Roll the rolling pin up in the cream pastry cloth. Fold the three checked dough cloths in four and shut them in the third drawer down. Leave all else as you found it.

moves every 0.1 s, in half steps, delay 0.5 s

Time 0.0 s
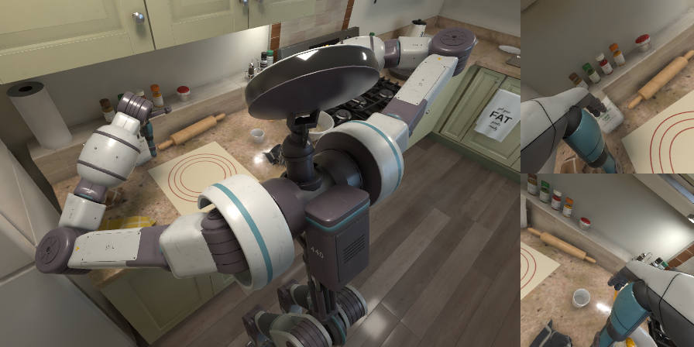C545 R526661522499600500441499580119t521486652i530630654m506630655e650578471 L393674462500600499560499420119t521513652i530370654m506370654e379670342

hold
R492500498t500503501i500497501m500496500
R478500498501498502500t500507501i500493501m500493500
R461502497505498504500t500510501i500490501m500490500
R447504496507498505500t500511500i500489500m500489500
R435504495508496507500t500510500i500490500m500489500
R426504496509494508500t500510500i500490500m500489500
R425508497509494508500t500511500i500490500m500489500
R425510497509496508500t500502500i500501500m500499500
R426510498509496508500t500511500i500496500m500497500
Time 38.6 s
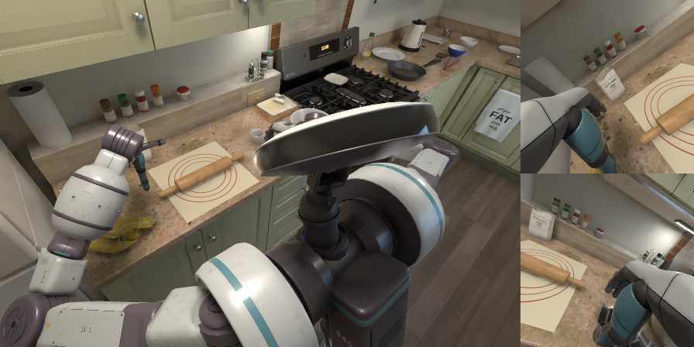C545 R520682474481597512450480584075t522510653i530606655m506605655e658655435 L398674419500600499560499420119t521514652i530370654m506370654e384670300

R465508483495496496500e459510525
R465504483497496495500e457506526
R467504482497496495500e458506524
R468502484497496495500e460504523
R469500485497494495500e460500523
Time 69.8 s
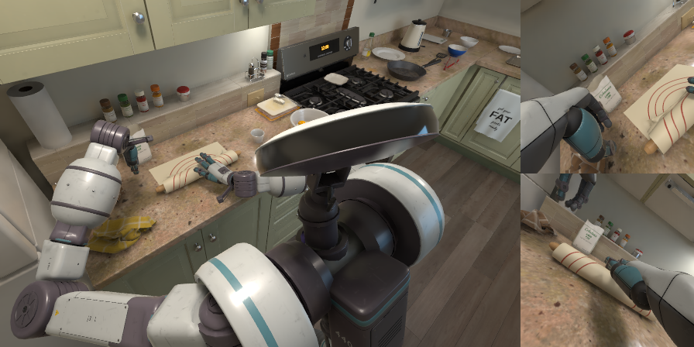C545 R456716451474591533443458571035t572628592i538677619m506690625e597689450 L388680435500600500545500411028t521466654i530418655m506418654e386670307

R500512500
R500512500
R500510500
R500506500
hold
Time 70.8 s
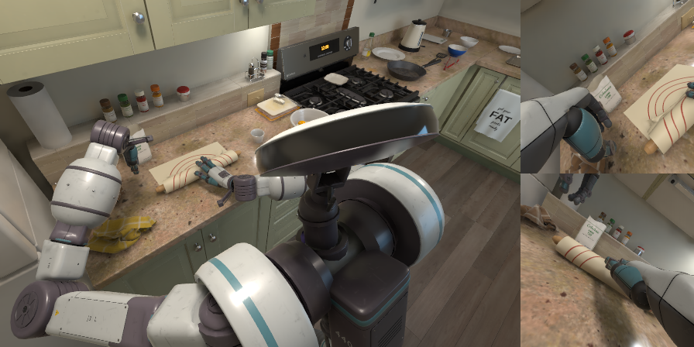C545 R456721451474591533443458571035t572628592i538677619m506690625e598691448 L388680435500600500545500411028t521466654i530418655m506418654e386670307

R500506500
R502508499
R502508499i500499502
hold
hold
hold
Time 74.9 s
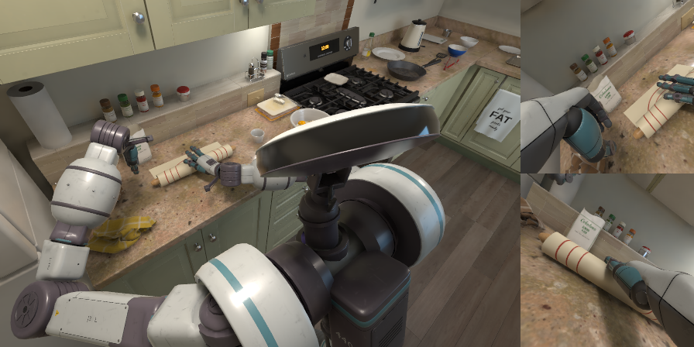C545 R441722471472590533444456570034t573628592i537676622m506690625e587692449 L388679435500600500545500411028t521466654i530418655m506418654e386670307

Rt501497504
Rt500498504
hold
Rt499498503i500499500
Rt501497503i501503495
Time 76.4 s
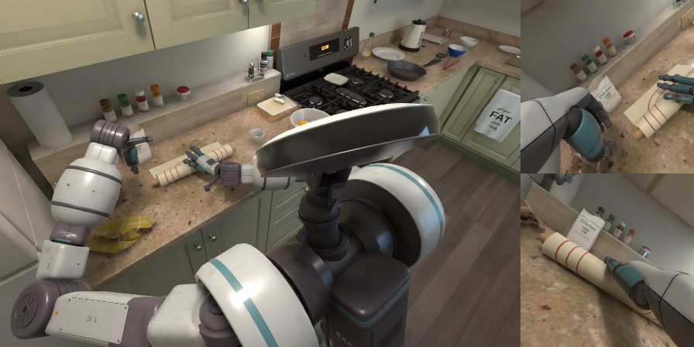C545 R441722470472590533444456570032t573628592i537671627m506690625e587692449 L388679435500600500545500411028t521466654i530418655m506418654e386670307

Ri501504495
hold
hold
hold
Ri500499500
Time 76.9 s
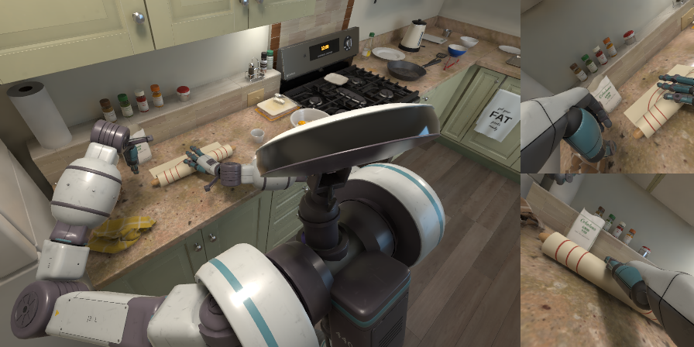C545 R441722471472590533444456570033t573628591i537673625m506690625e587692449 L388679435500600500545500411028t521466654i530418655m506418654e386670307

hold
Rt498497504
Ri500506493
Ri501507491
Rt502497504
Rt504497504i500500499
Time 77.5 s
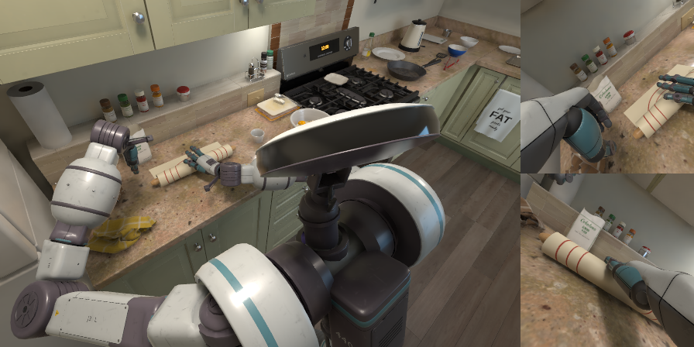C545 R441722471472590533444456570033t573628591i537673625m506690625e587692449 L388679435500600500545500411028t521466654i530418655m506418654e386670307

hold
Rt500498504i500499500
Rt497499504i501505493
Rt496499504
R499512503i501507492
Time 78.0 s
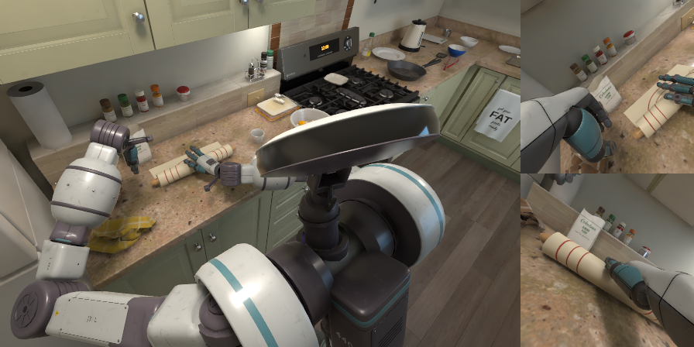C545 R441722470472590533444456570034t572627592i537675623m506690625e587692449 L388679435500600500545500411028t521466654i530418655m506418654e386670307

R497510506
R493510511i500499500
R490508515i500500499
R489508518t499498503i500500499
R489510518t500498503i500505493
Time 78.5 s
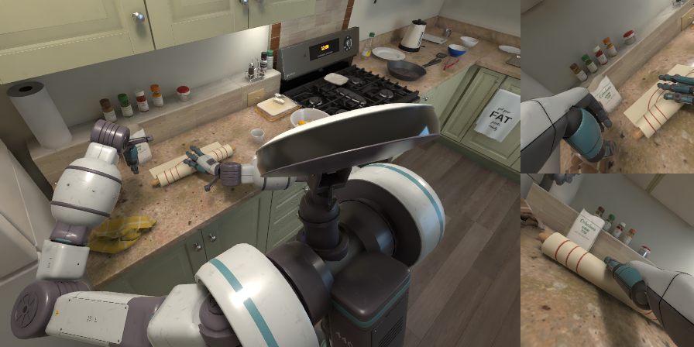C545 R441722470472590533444456570033t572628592i537673625m506690625e587692449 L388679435500600500545500411028t521466654i530418655m506418654e386670307

R489510518
R488508519t499499502
R488508519t499499502
R488508519
R488508519i500499500
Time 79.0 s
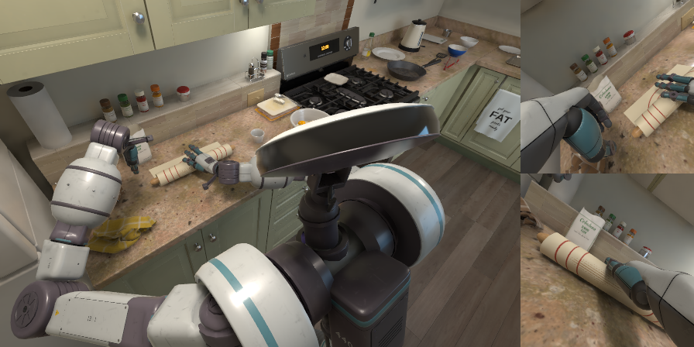C545 R438722473472590533444457570032t571628593i537672626m506690625e585691450 L388679435500600500545500411028t521466654i530418655m506418654e386670307

R488508519t499500501i501504495
R488508519
R487506517t500500501
R487506517t501499501
R488508516t502499500i500499500
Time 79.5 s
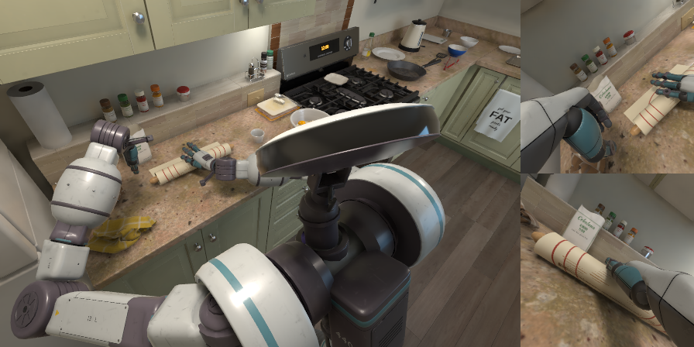C545 R435722477473590533444457571033t570628593i537674624m506690625e582691450 L388679435500600500545500411028t521466654i530418655m506418654e386670307

R488508516
R488506516
R487506517i500506493
R487506517t501499501
R487506517
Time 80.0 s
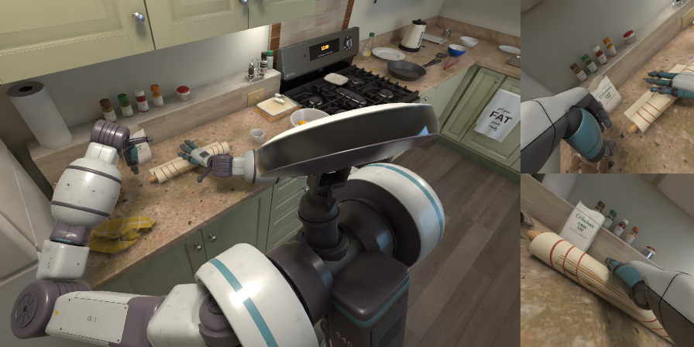C545 R432722481473591533443458571034t571628593i537675623m506690625e578690450 L388679435500600500545500411028t521466654i530418655m506418654e386670307

R486506515i500499500
R487506517i501500500
R486506515t500500501i500499500
R487506514i501505494
R491506512t501499500
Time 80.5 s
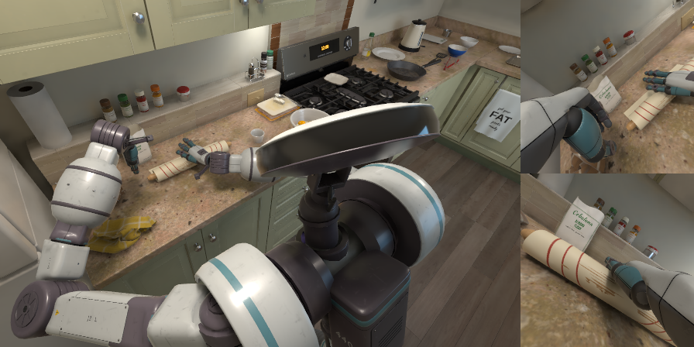C545 R429722486473591533443458571034t572628592i537675623m506690625e575690451 L388679435500600500545500411028t521466654i530418655m506418654e386670307

R494506510
hold
Rt500500501i500499500
Rt501500500
hold
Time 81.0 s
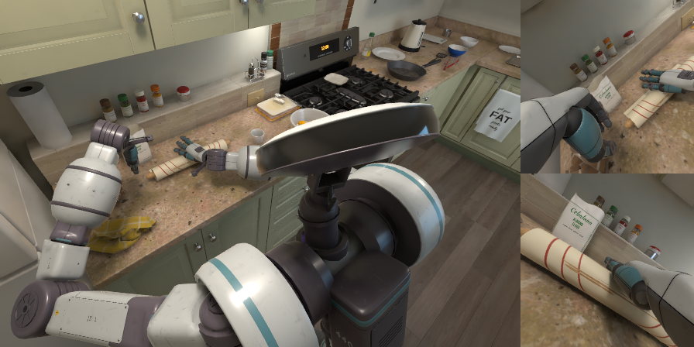C545 R426722489474591533443458571033t573628592i537673625m506690625e572689451 L388679435500600500545500411028t521466654i530418655m506418654e386670307

Ri501506493
R500498500500500500500
R500492500502500499500
R500484500
R501478497i499500500
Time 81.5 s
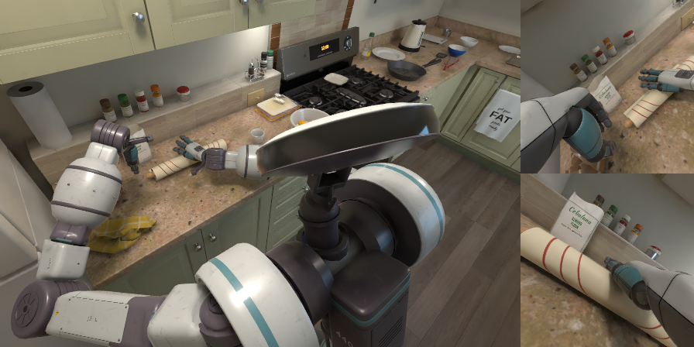C545 R425722490474591533443458571032t572628592i537671627m506690625e572689451 L388679435500600500545500411028t521466654i530418655m506418654e386670307

R507476489502500499500
R516482479
R524488473i500500499
R529492465e528500500
R533494461i501500500e531500501
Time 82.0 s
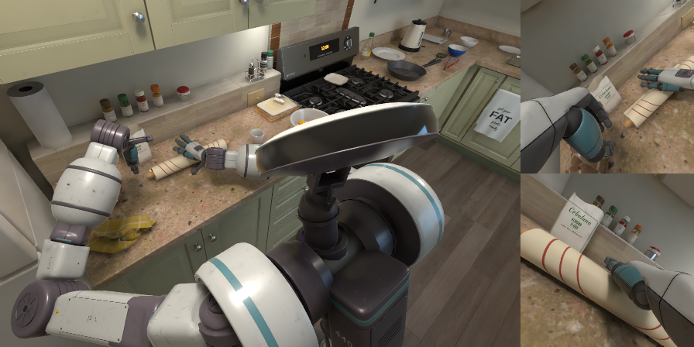C545 R425721490474591533443458571034t572628592i538675623m506690625e572689451 L388679435500600500545500411028t521466654i530418655m506418654e386670307

R532498459i501506493e529504498
R532504459e528508496
R530504460e525508495
R529508463i500500499e524508493
R525510467e521508493
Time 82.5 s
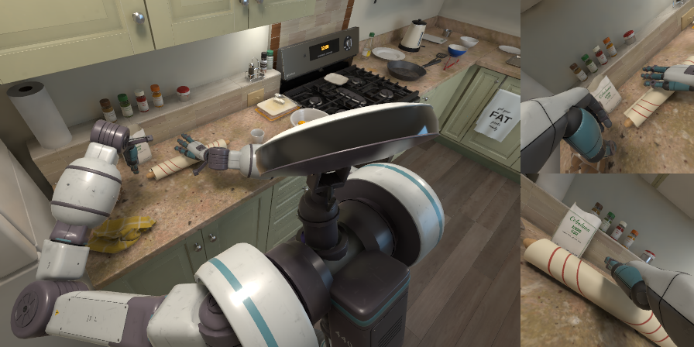C545 R431716484474590534443457570032t572628592i536671627m506690625e578689451 L388679435500600500545500410028t521466654i530418655m506418654e386670307

R518512476e515508494
R510522485i501505494e509510495
R503526494e503510494
R500524500e502508495
R500518500i500500499e502504495
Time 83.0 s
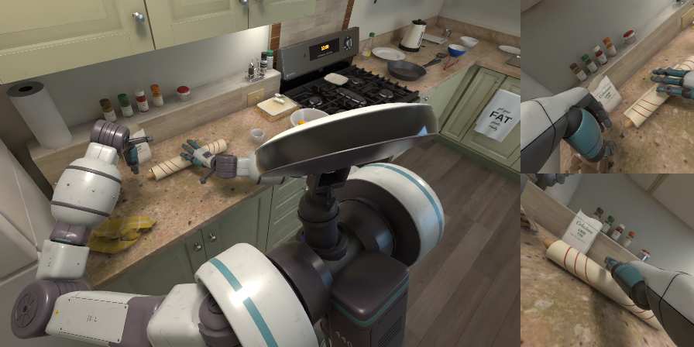C545 R439717473474590534443457570033t572628592i537674624m506690625e585691450 L388679435500600500545500411028t521466654i530418655m506418654e386670307

R500514500i501502497
Ri501500498
Ri501501497
Ri501501497
Ri501501497
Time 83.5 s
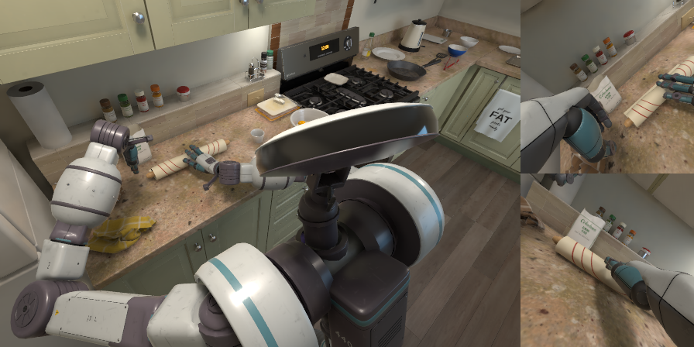C545 R441721471473590534443457570035t572628592i537677620m506690625e586693448 L388679435500600500545500411028t521466654i530418655m506418654e386670307

Ri501500497
hold
Ri501502495
Ri501499499
Ri500498501
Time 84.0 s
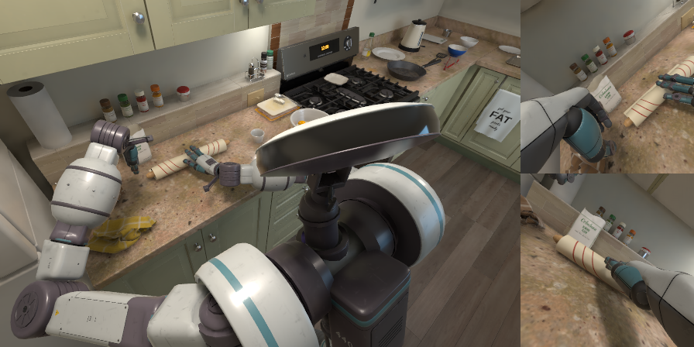C545 R441722471473590535444456570036t572628592i537679618m506690625e586693448 L388680435500600500545500411028t521466654i530418655m506418654e386670307

Ri499498504
R498502501i499497506
R496504505i499496507
R494504510i499497506
R490506515i500498504
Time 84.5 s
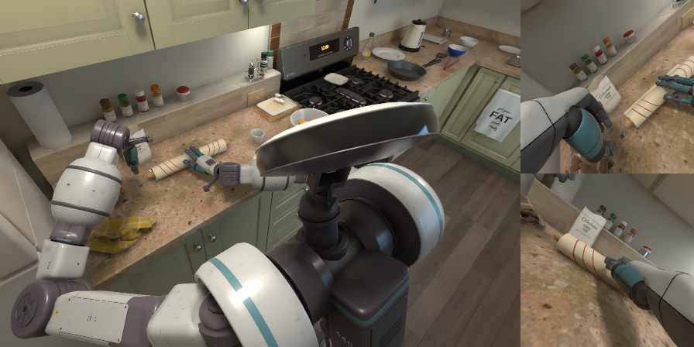C545 R441723471474590534443457570037t572628592i538679614m506690625e586693448 L388679435500600500545500411028t521466654i530418655m506418654e386670307

R487506517i500496505
R485506518i500498503
R487506517i500497504
R488506519i500496505
R486506520i500496504
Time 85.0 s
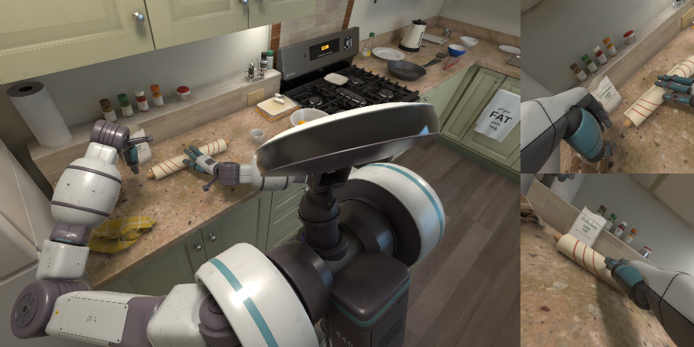C545 R440723472474590534443457570037t572628592i538680617m506690625e585693448 L388679435500600500545500411028t521466654i530418655m506418654e386670307

R486506520i500496504
R486506520
R486504520i500496505
R488504519
R487506517t499500500
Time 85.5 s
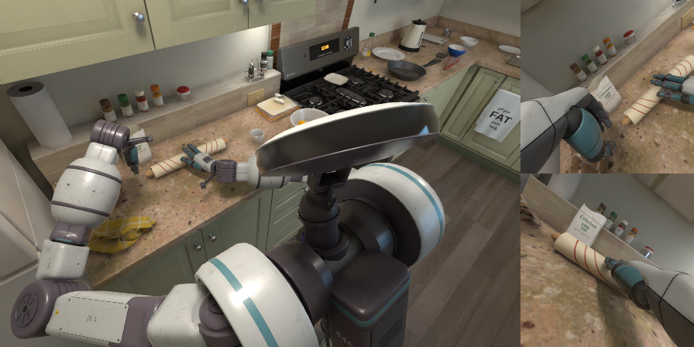C545 R436723476473590534443457570037t572628592i538680617m506690625e583693448 L388679435500600500545500411028t521466654i530418655m506418654e386670307

R488508519t500500501
R486508520i500498502
R486508520i500499501
R486508520i500500499
R486510520t501498503i500503497
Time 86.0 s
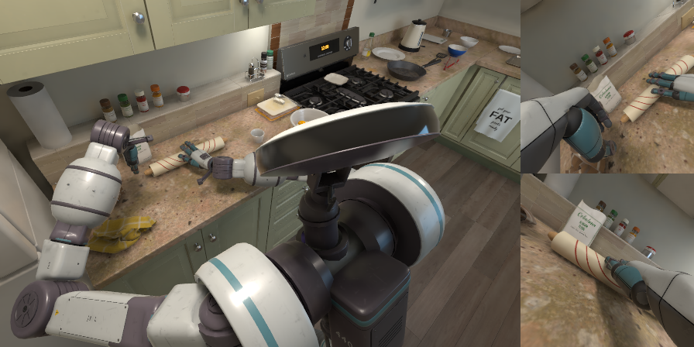C545 R433723481473590534443457570034t572628591i538676621m506690625e579693449 L388679435500600500545500411028t521466654i530418655m506418654e386670307

R486510520i500503497
R486510520t501497504
R486510520t502497505
R486510520t501497505
R486512520t500497505
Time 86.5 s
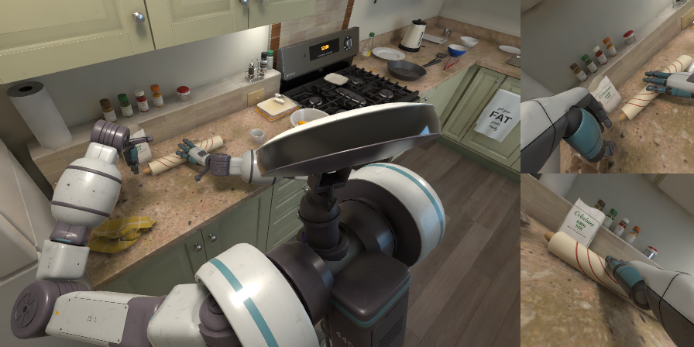C545 R429723485473590534444456570032t573630589i537674623m506690625e576693449 L388679435500600500545500411028t521466654i530418655m506418654e386670307

R486512520t497498505
R486510520
R488510519t500496506
R491510517
R495510512
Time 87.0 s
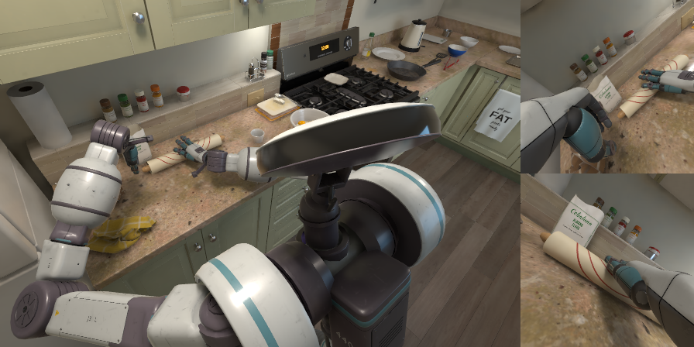C545 R425722490472590534444456570035t574629590i538677620m506690625e572692449 L388679435500600500545500411028t521466654i530418655m506418654e386670307

Rt501497504
Rt501498503
hold
Rt500499503
R498500501500500500500
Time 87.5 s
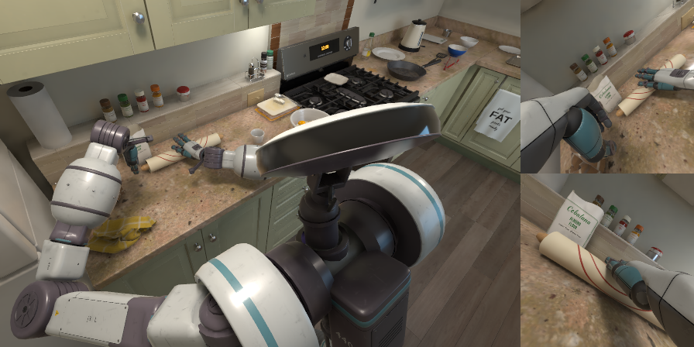C545 R422722493472590534444457570036t572628593i538677620m506690625e569691449 L388679435500600500545500411028t521466654i530418655m506418654e386670307

R501494502501500497500t499499502
R502486503t502499501
R503468501500500496500t501499501
R509454495t499501498
R523446487e518478515
R537450479t500501498e534480515
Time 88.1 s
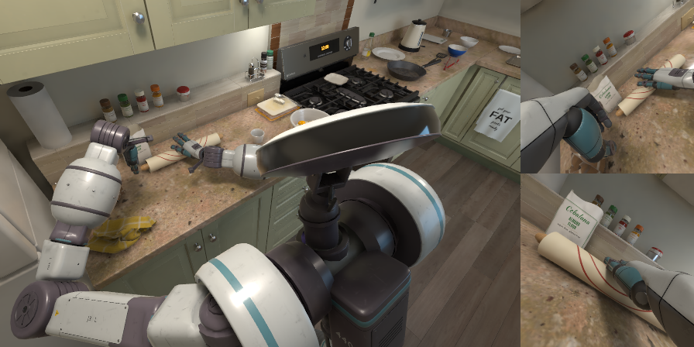C545 R422721494472590533444456570037t573626594i538677620m506690625e569691449 L388680435500600500545500411028t521466654i530418655m506418654e386670307

R549454477t500501498e542484513
R553462477499500498500t500501499e545486511
R553468479495500496500e543482510
R551470485494500494500
R551470489494500494500
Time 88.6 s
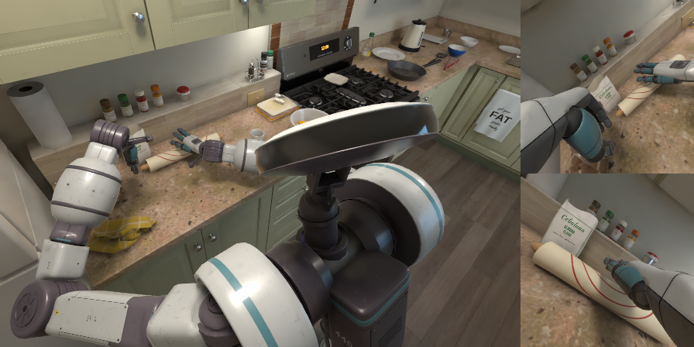C545 R425712492474590534443457570036t572627593i538677620m506690625e572687452 L388679435500600500545500411028t521466654i530418655m506418654e386670307

R554474490492500493500
R557474491492500493500
R560474492494500494500
R562476495494502494500e551472508
R565478498492502493500
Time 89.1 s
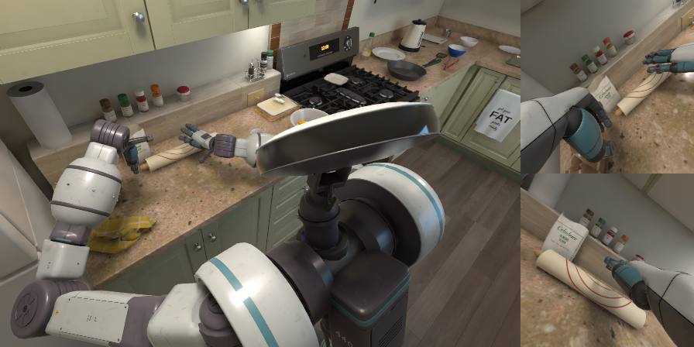C545 R439702487476592532442460571035t573628592i538677620m506690625e584682455 L388679435500600500545500411028t521466654i530418655m506418654e386670307

R566480499492500493500
R569484500493500495500
R570484502494500494500
R571488504493500492500
R567492505493500495500e563468497
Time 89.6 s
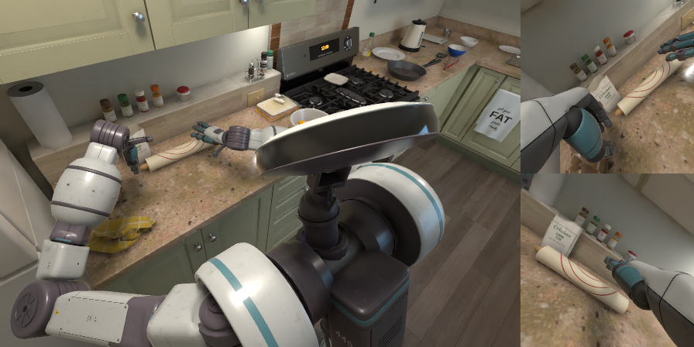C545 R454695485480594527441466573035t573628592i538677620m506690625e597676457 L388679435500600500545500410028t521466654i530418655m506418654e386670307

R561494507494500497500
R548496507495500496500
R532498505
R515500503
hold
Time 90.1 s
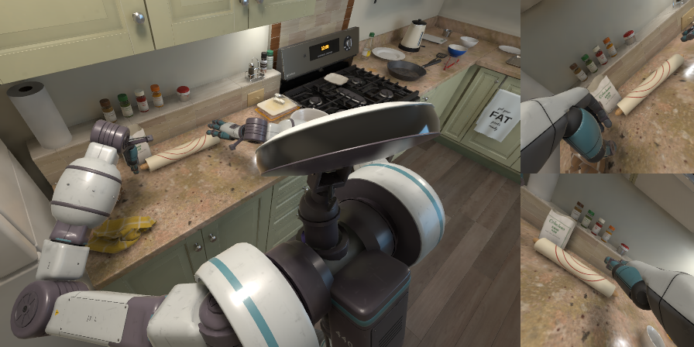C545 R472692485485596522439474575035t573628592i538677620m506690625e613669456 L388679435500600500545500410028t521466654i530418655m506418654e386670307

hold
hold
Rt501500500i500499500
Rt516486508i498492509m500495506
Rt527454529i496482517m500479517
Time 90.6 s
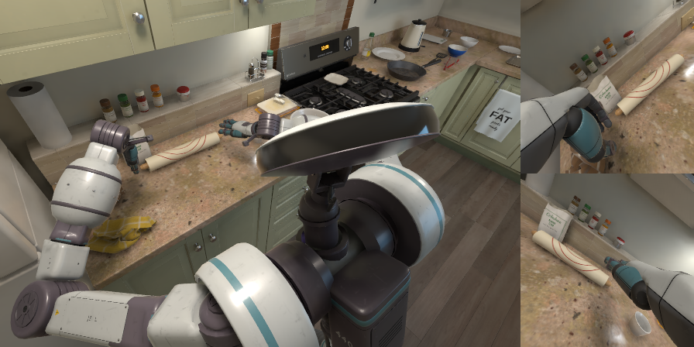C545 R482691486486597519439476575035t573628592i538677620m506690625e620666455 L388679435500600500545500411028t521466654i530418655m506418654e386670307

Rt511418550i494464528m500462524
Rt466393555i494462525m500458521
Rt426399534m500461512
Rt439436513i498485507
Rt462467498
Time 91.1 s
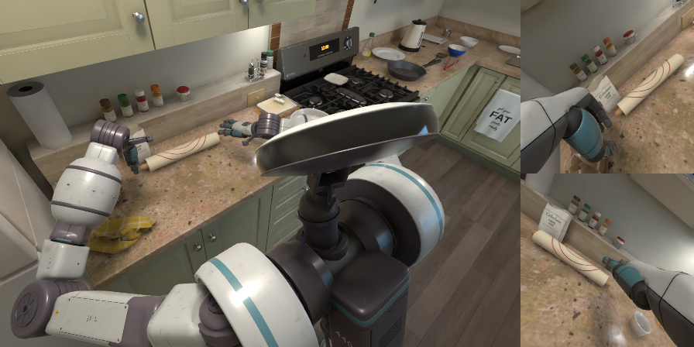C545 R482691486487597519439477575042t588614601i536670628m506684632e620666455 L388679435500600500545500411028t521466654i530418655m506418654e386670307

hold
R504500500t492502500i500498501m500496501 L503500501t500502500i500498500m500498500
R516498500499502498500t496508501i500496501m500493501 L513500507500504500500t500503500m500497500
R531494503497502499500t498512500i500493500m500491500 L528500514500510500500i500498500
R550490506497502499500t499512500i500491500m500490500 L547500522500516500500
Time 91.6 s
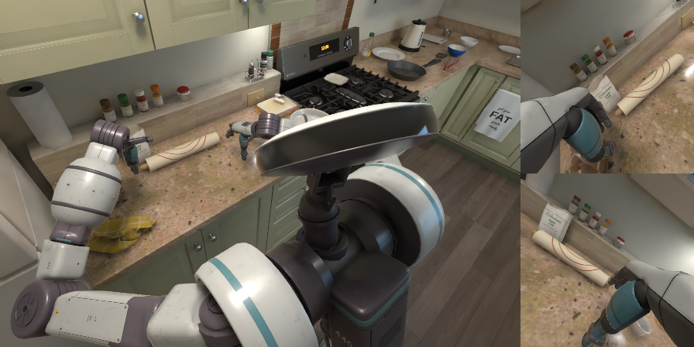C545 R482691486487597519439477575118t531494654i530631653m506632654e620666455 L388679435500600500545500411028t521466654i530418655m506418654e386670307

R565490509496504498500t500510500i500490500m500489500 L559500527500518500500
R576490508494504497500t500510500i500490500m500489500 L568500531501522502500
R578488508495504498500t500510500i500489500m500489500e572452477 L572500533500524500500
R577488509496504498500t500511500i500490500m500489500e571448476 L573500535500524500500
R574488509495504496500t500510500i500490500m500489500 L574500537500524500500
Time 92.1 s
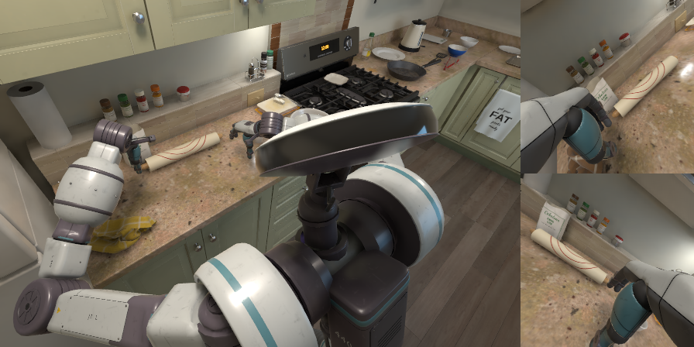C545 R487690487487597518439478576101t522500653i530620655m506622654e625664454 L393680438500600500539500408033t521469654i530416655m506415654e386671310

R571490508494504497500t500509500i500489500m500489500 L574500537500524500500
R568490507495504498500t500509500i500489500m500489500 L574500537500524500500
R564492507495506498500t500508500i500489500m500488500 L574498537502526499500
R560492505494506497500t500509500i500489500m500488500 L573500535502526499500e517498543
R556494505494504497500t500508500i500494500m500495500 L572500533500524500500
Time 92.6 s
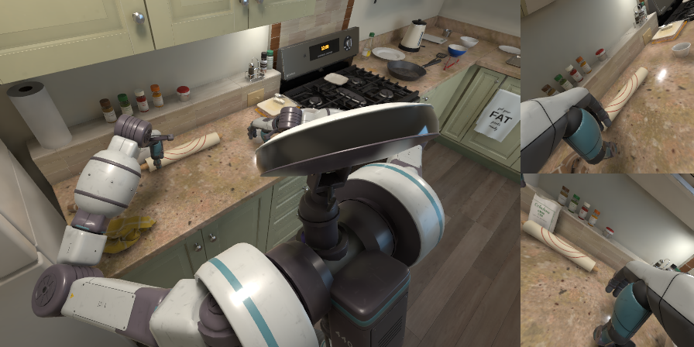C545 R505687489490598516442482579072t521513653i530606655m506606655e640655449 L410680445500600500521500402033t521469654i530416655m506415654e389672318

R551494505496504498500t500502500i500494500m500495500 L571500536500524500500
R548498503496504498500t500503500 L572500537499524498500
R542498501494504497500t500503499i500496499m500497499 L574500537499524498500
R538498502494504497500t500500499i500499500m500499500 L574500537500524500500
R533498502496504498500t500501500i500501500 L574502537502526499500
